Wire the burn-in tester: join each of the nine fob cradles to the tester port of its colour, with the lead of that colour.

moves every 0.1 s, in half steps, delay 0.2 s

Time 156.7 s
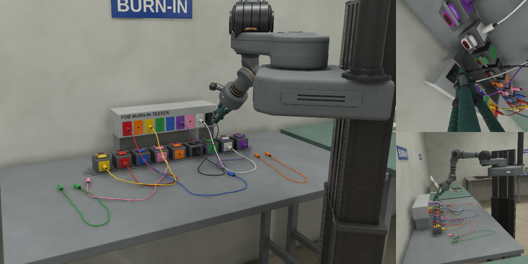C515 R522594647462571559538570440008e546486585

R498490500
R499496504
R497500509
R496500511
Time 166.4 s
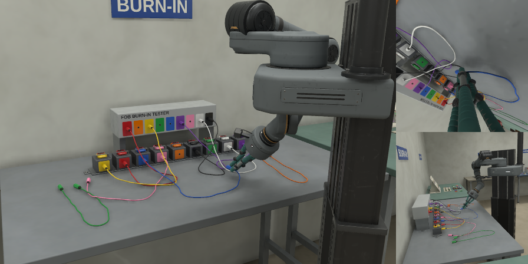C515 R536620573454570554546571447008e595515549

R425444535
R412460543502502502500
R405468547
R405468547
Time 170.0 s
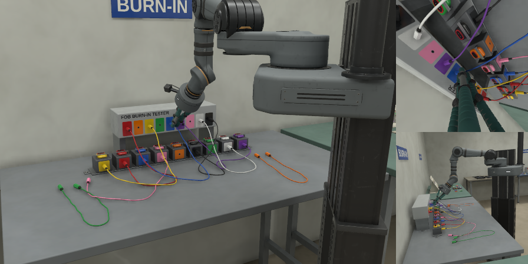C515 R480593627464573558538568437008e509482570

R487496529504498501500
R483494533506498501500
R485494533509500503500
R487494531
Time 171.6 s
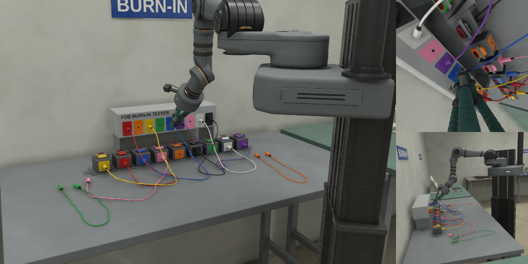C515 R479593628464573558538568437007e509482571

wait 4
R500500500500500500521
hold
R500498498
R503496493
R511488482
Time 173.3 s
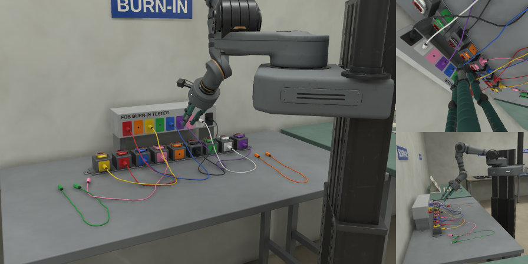C515 R495585606466572560535569437028e518473565

R602528501500508502500
R602530513500508502500
R603530519500508500500
R601528523502508500500
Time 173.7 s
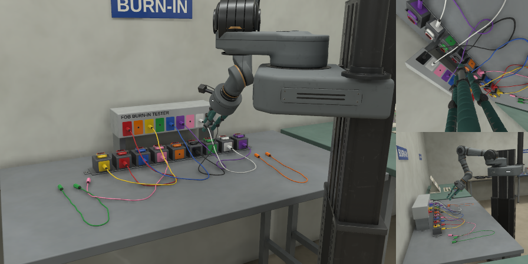C515 R516590602469572562532570436028e538479568

R601528523502508500500
R601530523500508500500
R601530523500508502500
R601530521502508502500
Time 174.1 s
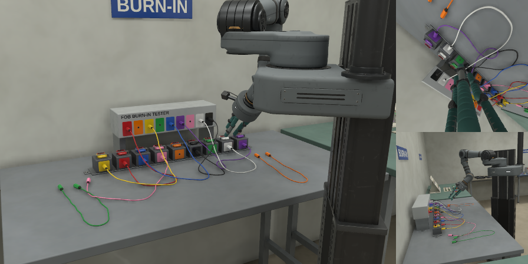C515 R537596607472571565528571435028e561486570

R601530521502506500500
R597532522500506500500
R593538523500506500500
R577554521500506500500
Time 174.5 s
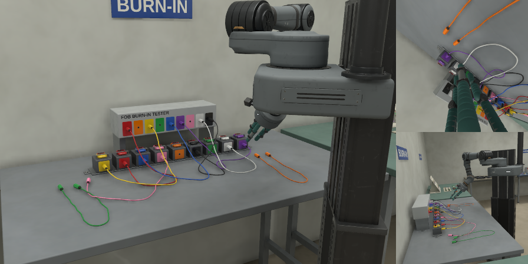C515 R559603612475570567524572435028e581492569

R556564521
R529560515
R510546509500502498500
R500524502
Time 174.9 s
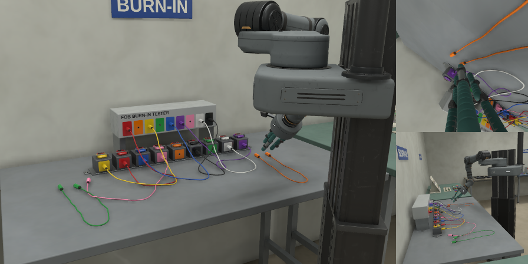C515 R574614616476569568522572434028e593503568

R498508500
hold
R500500500
R498500502500500500496
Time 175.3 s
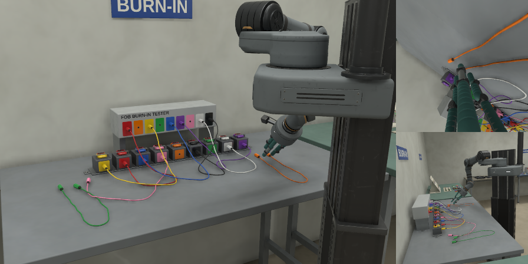C515 R574619617477570568522572434028e593509569

R490502510
R479506518500500500492
R472512525
R473516529500500500496
R476518526
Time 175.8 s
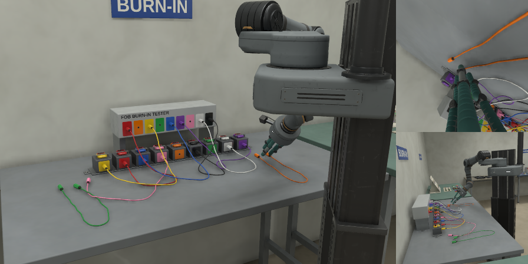C515 R572620619477570568522572434021e590510570

R485518521
R492516512
R499512506
R500510502
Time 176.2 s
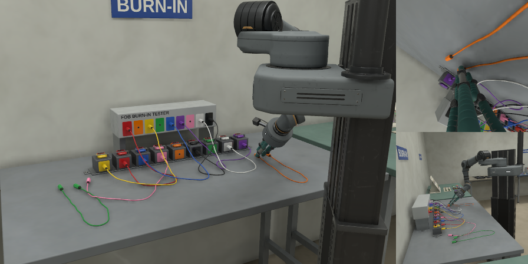C515 R567623624477570568522572434017e583513574

R500508502500500500483
R500508500
R498508500
hold
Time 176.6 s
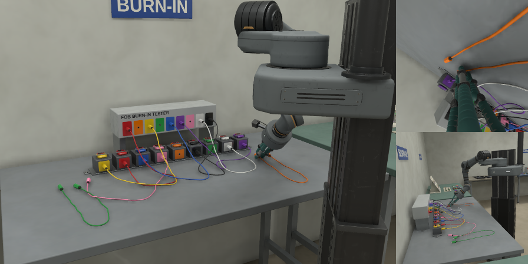C515 R567625625477569568522572434015e583516574

hold
hold
hold
hold
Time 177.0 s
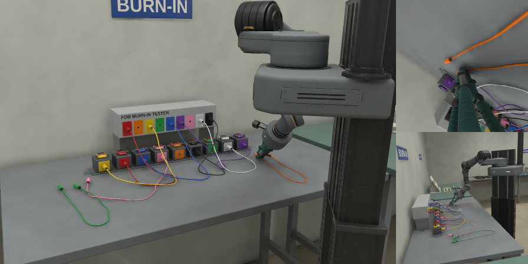C515 R568626625477569568522572434009e583516574

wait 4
R493486495
R488462492
R487430486500498500500
R480414479
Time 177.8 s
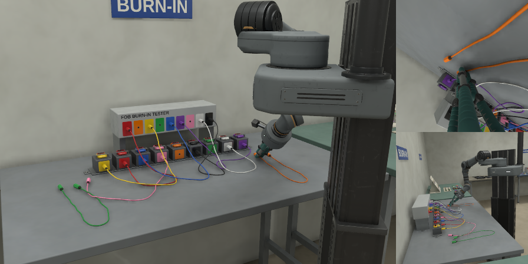C515 R567624625477570568522572434009e583515574

R463420472
R444438467500496500500
R422462461
R409480457500496500500
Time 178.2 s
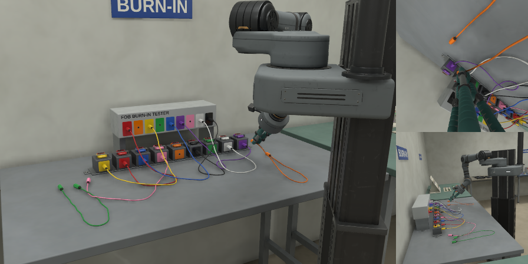C515 R561607620477570568523572434009e581499573

R403494456502496500500
R401500456500496500500
R401502454500496502500
R401502454500496500500
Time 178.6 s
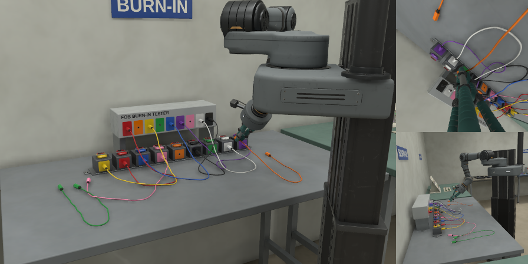C515 R542603611475570567525572435009e568494572

R403502456500496500500
R403502456500496500500
R401502456
R404506460500498500500
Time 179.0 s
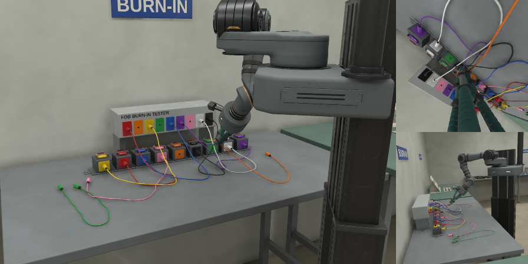C515 R521604601473570566526572435009e548496570

R411518477500496500500
R421534499
R439552525
R454562542
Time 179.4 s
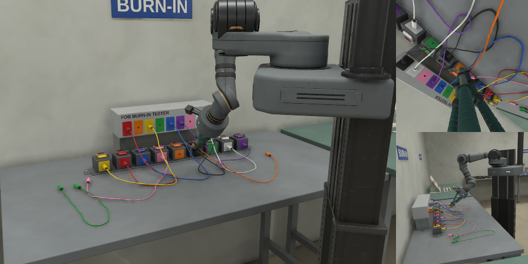C515 R501606595471569566528572436009e524498564

R471552542500498500500
R485536531
R495518517
hold
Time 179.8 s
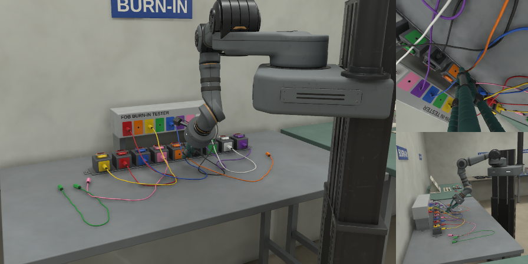C515 R492617602471569566528572437009e512508562

hold
hold
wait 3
R497500507491478497500
R494500513486460492500
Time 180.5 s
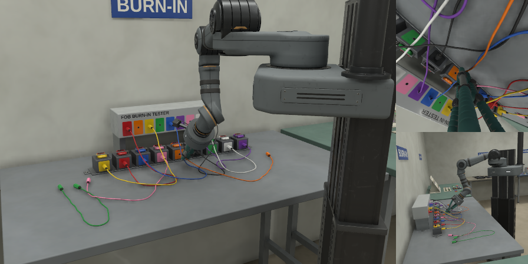C515 R491619604471569566528572437009e511510562

R497500517489468494500
R494500515494486499500
R492498512500496500500
R493498509
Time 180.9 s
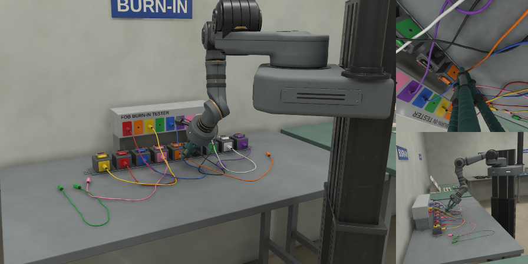C515 R491619606462575555542567439009e517506570

hold
hold
R498500500
R501500496
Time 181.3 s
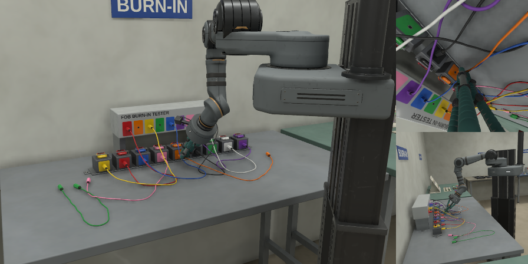C515 R490619608462575554544566439009e517505570

R501498494
R501496496
R500496500
R499500504
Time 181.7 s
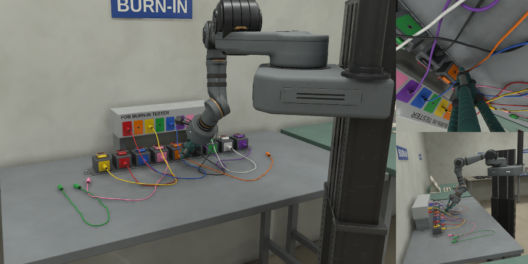C515 R490619607461575554544567439009e518505570

R497500509
R496500511
hold
hold
